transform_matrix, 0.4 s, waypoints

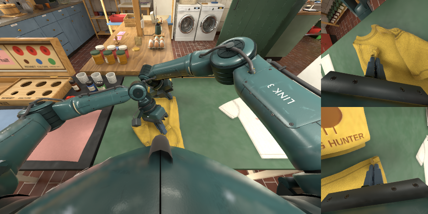R 539 -54 33, 17 -53 -83, -6 -85 52, 2. L 327 -12 36, -32 -44 -84, 48 69 -54, 3. Base. Head 0 50. Camera 106 0 463, 64 0 -77, 0 -100 0
right matrix: 0.984 -0.060 0.170 0.539 0.039 -0.849 -0.526 -0.054 0.176 0.524 -0.833 0.033; gripper: 0.002
left matrix: -0.814 0.484 -0.320 0.327 0.581 0.687 -0.436 -0.012 0.009 -0.541 -0.841 0.036; gripper: 0.003
base: 0.000 0.000 0.000
head: -0.001 0.872

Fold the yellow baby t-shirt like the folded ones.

right matrix: 0.983 -0.063 0.175 0.539 0.042 -0.841 -0.539 -0.052 0.181 0.537 -0.824 0.029; gripper: 0.004
left matrix: -0.814 0.478 -0.331 0.328 0.581 0.678 -0.450 -0.010 0.009 -0.558 -0.830 0.031; gripper: 0.000
